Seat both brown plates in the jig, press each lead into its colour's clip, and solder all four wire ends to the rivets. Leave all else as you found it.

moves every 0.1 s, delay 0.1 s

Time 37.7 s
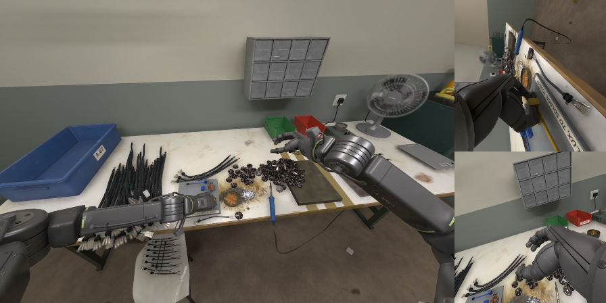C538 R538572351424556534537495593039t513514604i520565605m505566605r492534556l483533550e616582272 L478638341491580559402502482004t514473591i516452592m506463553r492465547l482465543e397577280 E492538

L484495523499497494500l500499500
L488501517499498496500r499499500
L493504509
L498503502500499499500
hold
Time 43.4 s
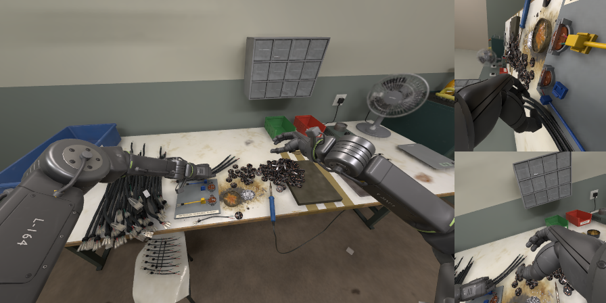C538 R538572351424556534537495593039t513514604i520565605m505566605r492534556l483533550e616582271 L473635375495580560400500492015t514480590i514441592m506464562r491466555l482468550e426550299 E492538

hold
L499501498
L499503498500498500500
L500508497500495500500
L500514496500492500500
L500516496501492500500
L499514497
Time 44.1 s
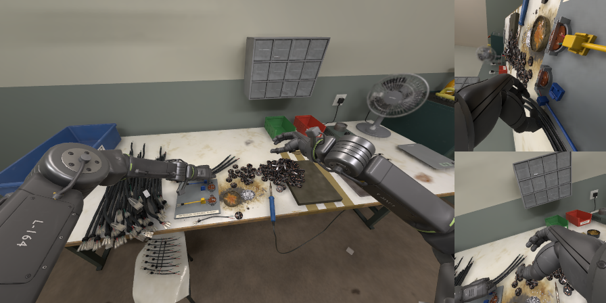C538 R538572351424556534537495593039t513514604i520565605m505566605r492534556l483533550e616582271 L473638375493580559401500488015t514480590i514441592m506464562r491466555l482468550e424553299 E492538

L499509498
hold
L500501499500500500500
hold
hold
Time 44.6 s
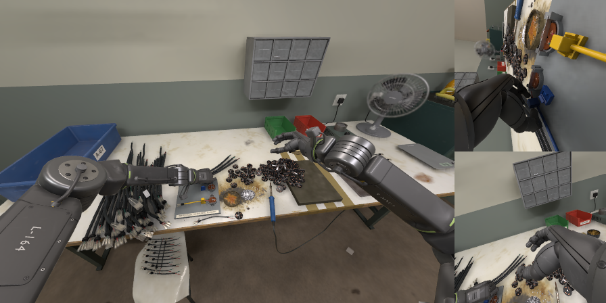C538 R538572351424556534537495593039t513514604i520565605m505566605r492534556l483533550e616582271 L473641374490580559401500483015t514480590i514441592m506464562r491466555l482468550e421559298 E492538

hold
Lt500497500i500503500
Lt501495500i501505500
Li501505500
Lt500497500i500505500
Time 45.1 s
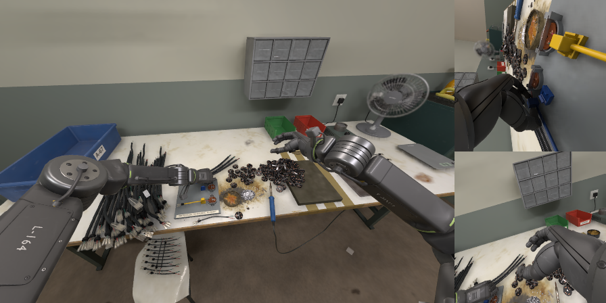C538 R538572351424556534537495593039t513514604i520565605m505566605r492534556l483533550e616582271 L473641375490580559401500483011t514477591i514444592m506464562r491466555l482468550e422559298 E492538

Li501505500
Lt500498500i501505500
Lt500498500i501505500
Lt500497500i500506500
Lt500501500
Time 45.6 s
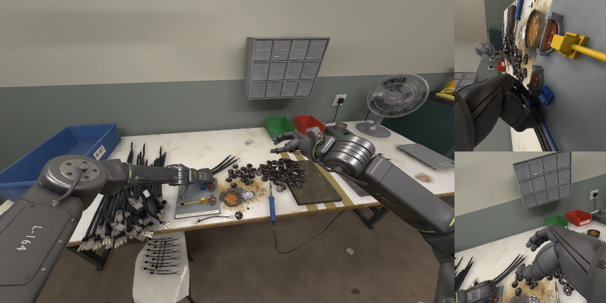C538 R538572351424556534537495593039t513514604i520565605m505566605r492534556l483533550e616582272 L473641375490580559401500483006t514475591i515449592m506464562r491466555l482468550e422559298 E492538

Lt500500499i500501499
Lt501494497i501506496m499500499r500500499
Lt501488494i502511493m500500497r500500498l500499498
Lt502485493i503514492l501500498
L499500498m500500497r500500498
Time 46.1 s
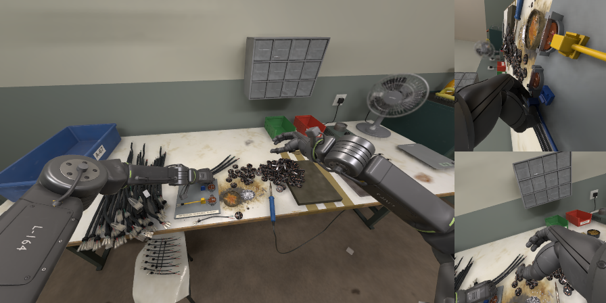C538 R538572351424556534537495593039t513514604i520565605m505566605r492534556l483533550e616582271 L473641375490580559401500483003t514474590i515452591m505464560r491466554l482467549e422559298 E492538

Lm500500497r500500498l501500498
Lr500500498
Lm500500497r500500498l500500498
Lt502486493r500500498l500500498
hold
L499499498m500500498r500500498l500499498
L499496498
L498490495499499498500
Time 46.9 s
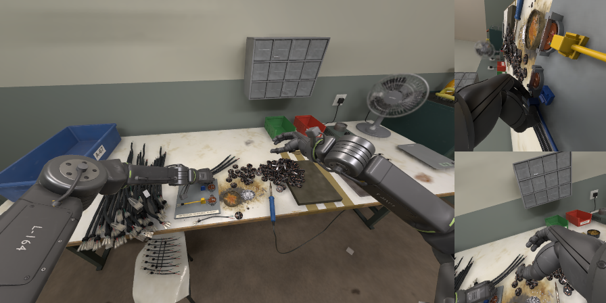C538 R538572351424556534537495593039t513514604i520565605m505566605r492534556l483533550e616582271 L473641374490580559401500483003t514473590i515452591m506464555r491466550l482467545e422558298 E492538

L497482490498499496500t501488494i502512494m500499499r500499498l500499499
L494482481497498495500t501492496i502508496m500499499
L492488472496498495500t501493497i501507497
L492496472497498496500m500499499r500499499l500499499
L494502480498499497500t501491496i500509495
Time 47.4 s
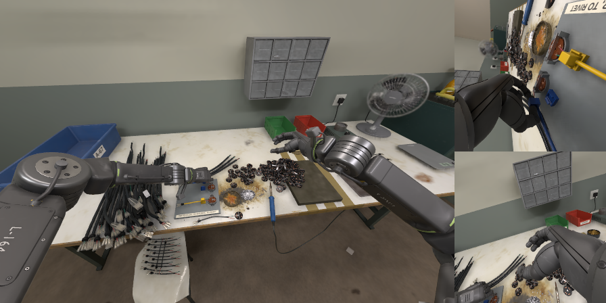C538 R538572351424556534537495593039t513514604i520565605m505566605r492534556l483533550e616582271 L472636370492582557402504481004t515474591i517452592m506463553r492465548l482466543e415555295 E492538

L497504490499500498500t501490495i501510494r500499499
Lt500493497i501507496
hold
hold
hold
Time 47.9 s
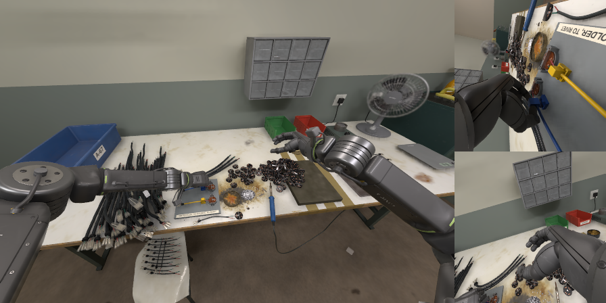C538 R538572351424556534537495593039t513514604i520565605m505566605r492534556l483533550e616582271 L471637365494583555402506481004t514474591i515452592m506462552r492464547l482465542e410558293 E492538

hold
hold
L499500499500499499500
L499502499500499498500
L499505499500498497500
